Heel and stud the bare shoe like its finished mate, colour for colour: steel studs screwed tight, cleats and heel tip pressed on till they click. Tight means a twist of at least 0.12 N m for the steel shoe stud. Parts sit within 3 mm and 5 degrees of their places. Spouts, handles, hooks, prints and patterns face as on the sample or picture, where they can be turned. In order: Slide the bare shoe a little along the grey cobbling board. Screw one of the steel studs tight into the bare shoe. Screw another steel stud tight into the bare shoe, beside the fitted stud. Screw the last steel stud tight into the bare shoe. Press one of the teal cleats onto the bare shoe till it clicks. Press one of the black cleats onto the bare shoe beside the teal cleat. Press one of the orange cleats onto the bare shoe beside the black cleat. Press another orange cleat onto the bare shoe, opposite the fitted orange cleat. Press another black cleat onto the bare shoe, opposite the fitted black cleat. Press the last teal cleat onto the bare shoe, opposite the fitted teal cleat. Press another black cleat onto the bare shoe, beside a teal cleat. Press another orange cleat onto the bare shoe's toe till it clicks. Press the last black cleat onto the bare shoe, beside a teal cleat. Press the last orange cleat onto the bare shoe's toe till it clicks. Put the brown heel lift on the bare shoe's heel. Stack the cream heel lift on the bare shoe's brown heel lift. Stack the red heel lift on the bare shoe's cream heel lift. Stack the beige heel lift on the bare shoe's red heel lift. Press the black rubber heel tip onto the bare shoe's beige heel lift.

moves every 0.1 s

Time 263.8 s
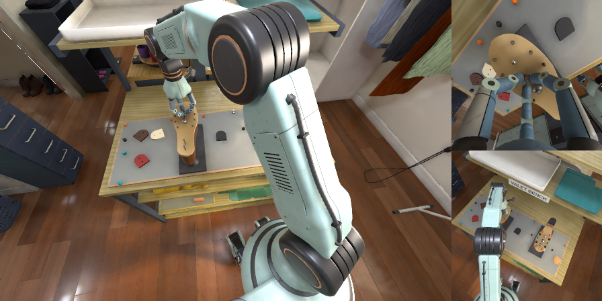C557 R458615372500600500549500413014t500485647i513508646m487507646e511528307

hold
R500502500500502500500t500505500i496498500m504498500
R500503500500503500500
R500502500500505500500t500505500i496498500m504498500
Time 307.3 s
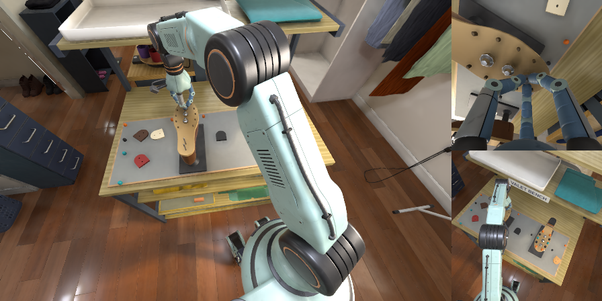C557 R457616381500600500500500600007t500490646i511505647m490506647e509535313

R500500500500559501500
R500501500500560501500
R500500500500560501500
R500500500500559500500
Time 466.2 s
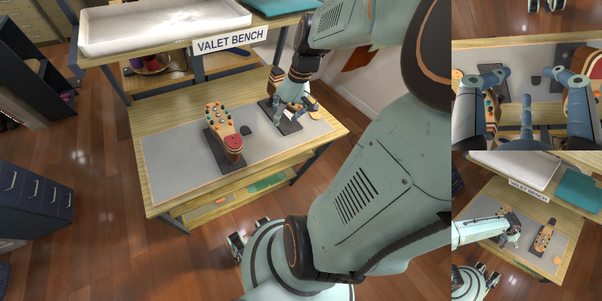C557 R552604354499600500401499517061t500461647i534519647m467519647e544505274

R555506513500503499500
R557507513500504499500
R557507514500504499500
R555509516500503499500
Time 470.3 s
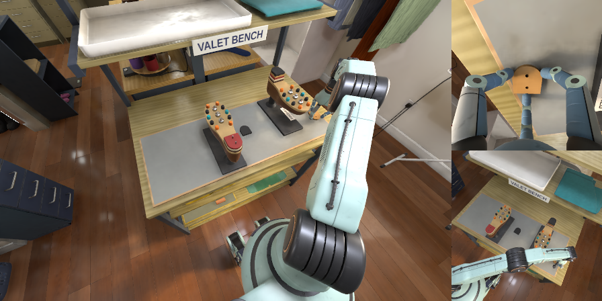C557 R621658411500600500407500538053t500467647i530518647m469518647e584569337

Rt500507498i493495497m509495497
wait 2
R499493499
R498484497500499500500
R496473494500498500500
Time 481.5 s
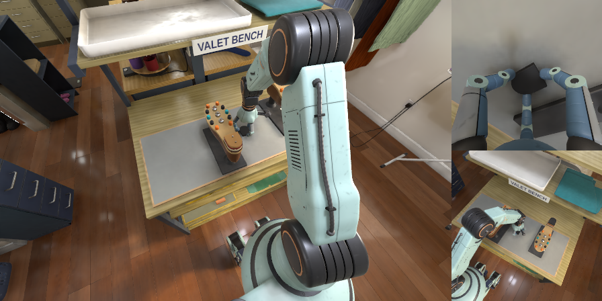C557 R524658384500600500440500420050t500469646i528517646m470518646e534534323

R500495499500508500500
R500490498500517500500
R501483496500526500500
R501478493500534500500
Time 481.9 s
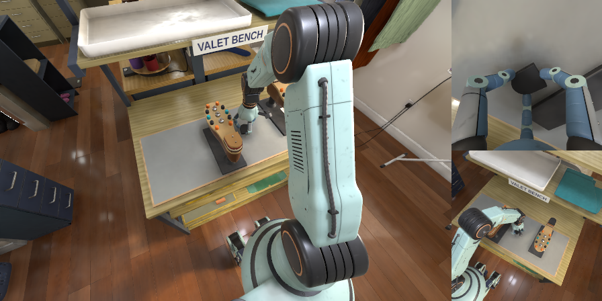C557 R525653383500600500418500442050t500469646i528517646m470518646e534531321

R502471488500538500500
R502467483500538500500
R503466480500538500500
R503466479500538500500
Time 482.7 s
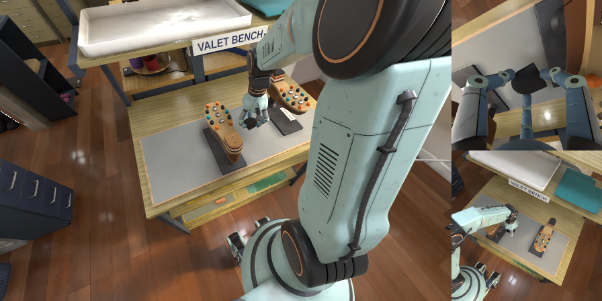C557 R526625367500600500411500545050t500469646i528517646m470518646e538513296

R493468477499538500500
R490469476499538500500
R487472476500538500500
R484474475500538501500
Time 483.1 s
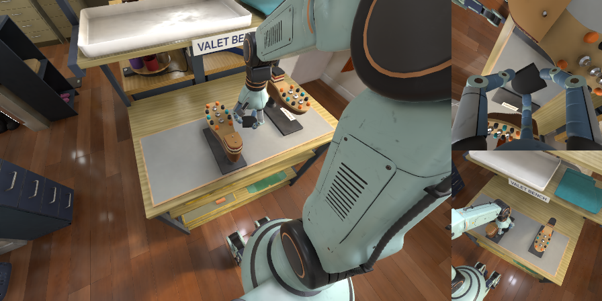C557 R521610355501600500457500590050t500469646i528517646m470518646e540507282

R481478473500539501500
R480483472500538500500
R479488472500538500500
R479494472499538501500
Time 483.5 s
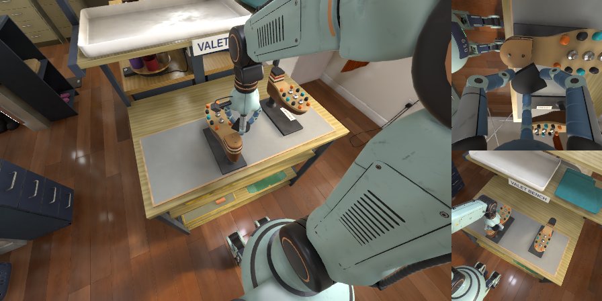C557 R512604342501600500513499599050t500469646i528517646m470518646e542504270

R483500476499538501500
R488505482500536501500
R492507489500527501500
R496507495500517500500
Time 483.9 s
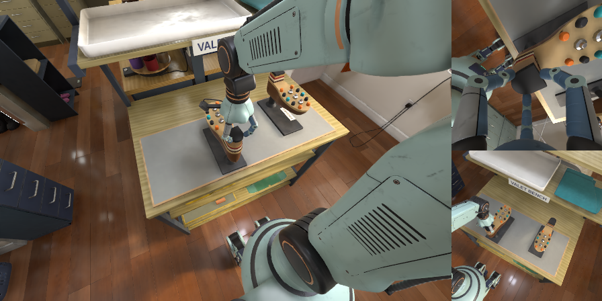C557 R508606335500600500556500583050t500469646i528517646m470518646e544504266

R499505499499509500500
R500502500
hold
hold
hold
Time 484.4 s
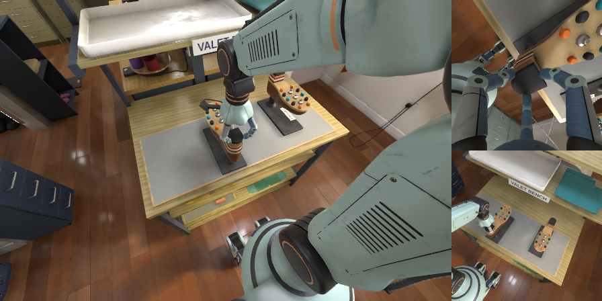C557 R508607335500600499560501580050t500469646i529517646m470518646e543504267

hold
hold
R499504500500502500500
R498507499500503501500
R499507499
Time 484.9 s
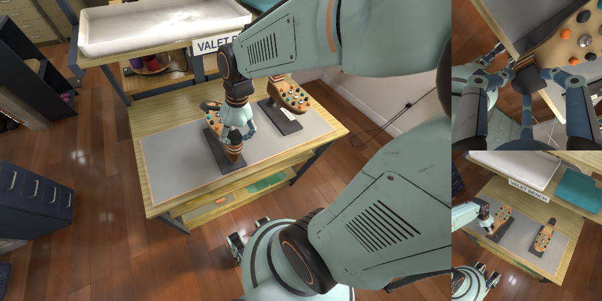C557 R507608335500600499562501579050t500469646i529517646m470518646e543504268

R500505500
R500504500
R500503500
hold
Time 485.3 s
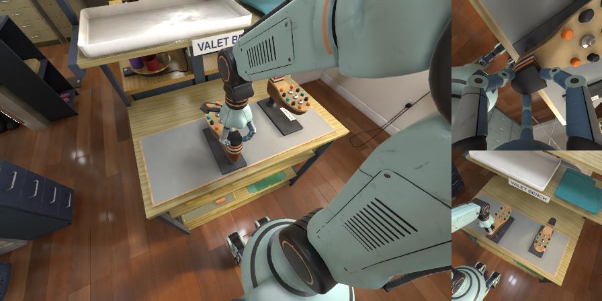C557 R507610335499600499562501578052t500468646i529517646m469518647e542504268

hold
Rt500503499i496498499m504497499
Rt500499500i499500500m500500501
Rt500498500i502501500m498501500
Rt500496500i503502500m496502500
Rt500496500i504502500m496502500
Rt500495500m498501500
Rm501500500
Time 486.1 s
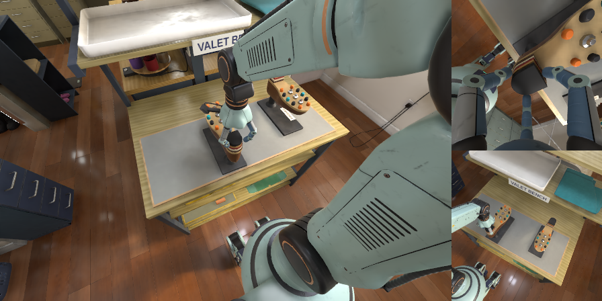C557 R507610335499600499562501578061t500463647i533519646m466520647e542504269

Rm501499500
Rt500499500
R500499500
R500496500
R500493500
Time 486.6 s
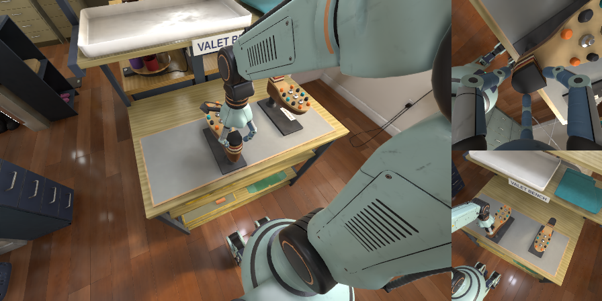C557 R507609335499600499562501578061t500461647i533519646m466519647e543504268

R500491500
R501490500501500499500
R502492500
hold
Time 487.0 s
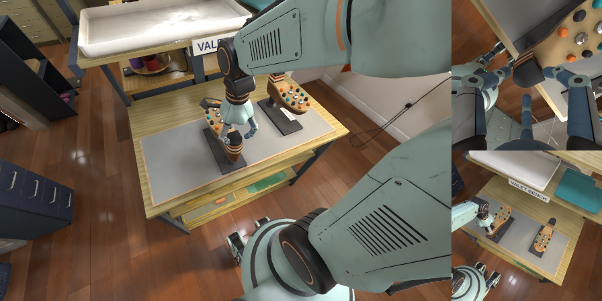C557 R508605335500600500562500578061t500461647i533519646m466519647e544504266

hold
hold
Rt500512500i490494500m510494500
R500501501
Rt500512500i490494500m510494500
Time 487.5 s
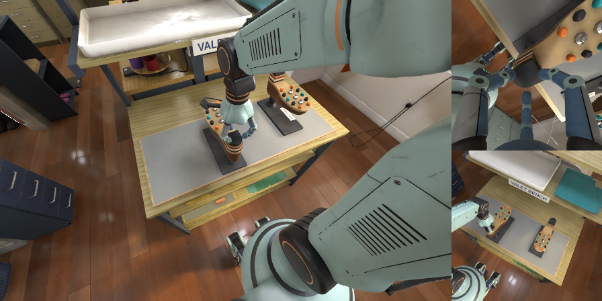C557 R508606335500600500562500578042t500472647i525515646m474515647e544504266

Rt500505500i491495500m509495500
Rt500505500i496498500m504498500
Rt500504500i496498500m504498500
Rt500507498i493496497m508496497
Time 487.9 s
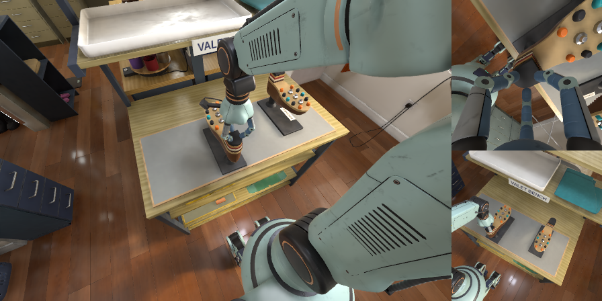C557 R508606335500600500562500578028t500478647i519511646m481511647e544504266

Rt500501500i498499500m502499500
Rt500508497i490494496m510494495
Rt500498501i502501501m498501501
R500501500
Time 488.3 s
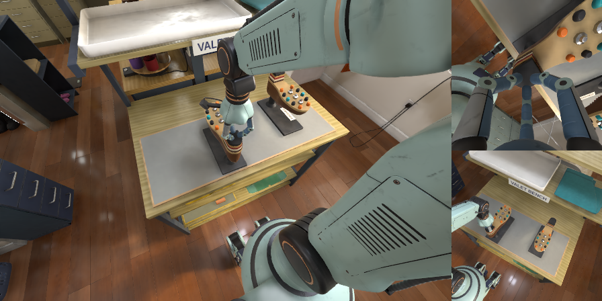C557 R508606335500600500562500578018t500482646i514508645m486508645e544504266

hold
R500501500
R500501500
R500501500i501500501
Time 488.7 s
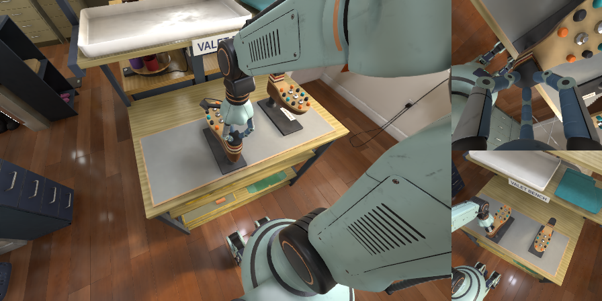C557 R508606335500600500562500578025t500479647i518510646m482510646e543504267

R500501500
R500502500
hold
R500501500
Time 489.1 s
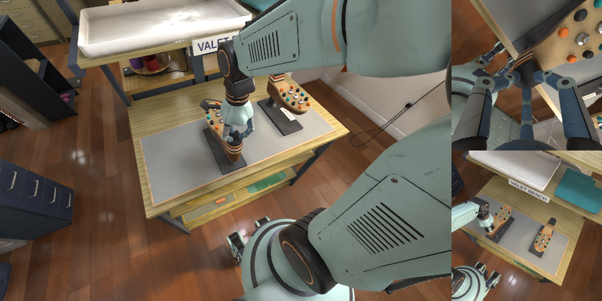C557 R508607335500600500562500578026t500479647i519510647m482510646e543504267

R500501500
R500505500
R500510500
R500515499
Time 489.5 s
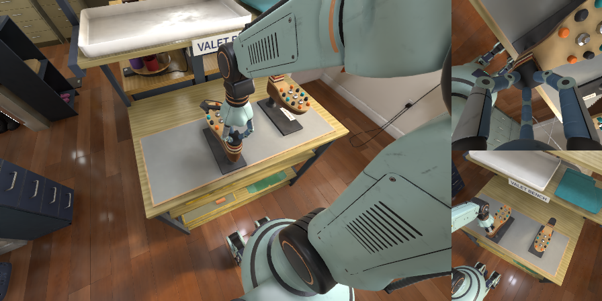C557 R507608335500600500562500578026t500479646i518511646m482510646e543504268

R500519499
R500520500i499499500m501499500
Rt500507498i490494496m509494496
Rt500515494i479488489m520488490
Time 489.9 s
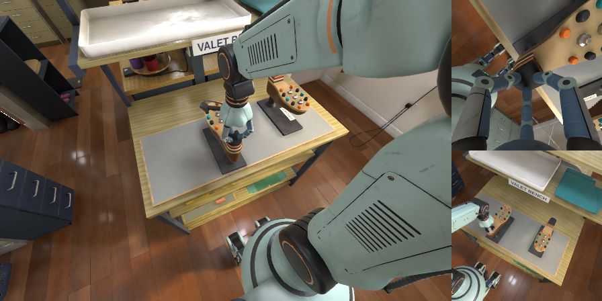C557 R507608335499600500562501578017t500482643i514509644m487508643e543504268

Rt500523488i471483480m528483481
Rt500519491i479487484m521488484
R502505502t500507498i487493491m513494491
R500490500t500489505i505504502m495505502
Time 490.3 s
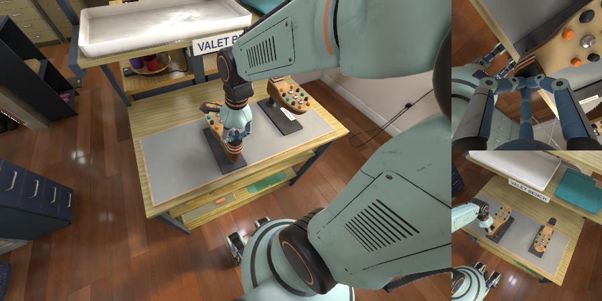C557 R507609334500600499562501578000t500491640i505502639m494502639e543504268

R499475499t500468508i528517508m473518508
R499464499t500468506i536522507m465522507
R500464499t500474503
R500468500m484509501
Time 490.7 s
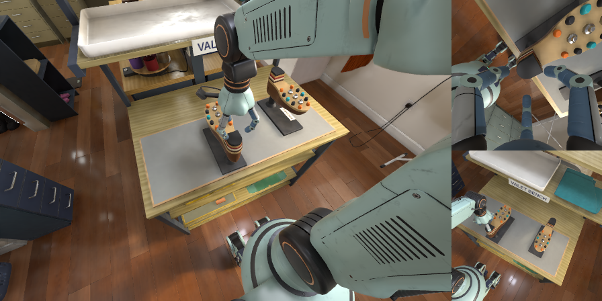C557 R507595334500600500562500578071t500457647i538522646m462522646e546503263

R500475500
R500483500t500497500i502501500
R500491500t500498500
hold
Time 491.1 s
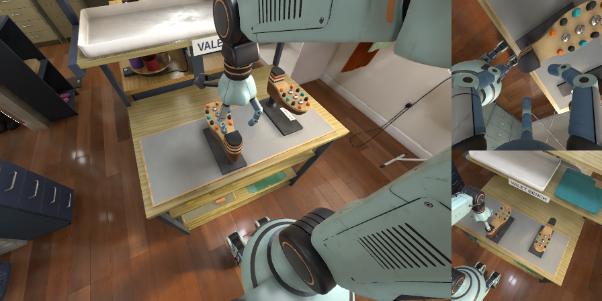C557 R507588334500600500562500578079t500453647i542524646m459524647e547503260

hold
hold
R500500500
hold
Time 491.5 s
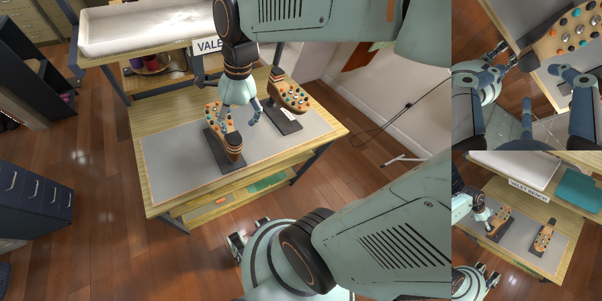C557 R507588334500600500562500578079t500452647i542524646m459524647e547503260

hold
hold
hold
hold
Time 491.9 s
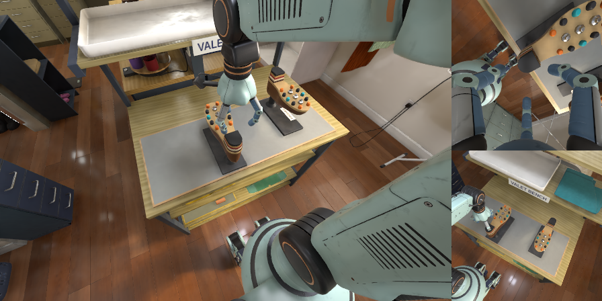C557 R507588334500600500562500578079t500452647i542524646m459524647e547503260

done
